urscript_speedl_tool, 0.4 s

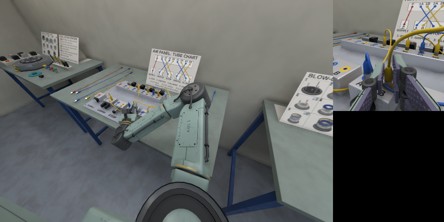R -201 455 509, -1 8 100, 100 -2 1, 12. Base. Camera 1354, 0 69 72, 100 0 0

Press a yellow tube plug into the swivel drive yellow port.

speedl(in_tool([-0.006, 0.000, 0.002, 0.00, 0.02, 0.01]), a=5)
rq_move(254)
set_base([0.000, 0.000, 0.000])
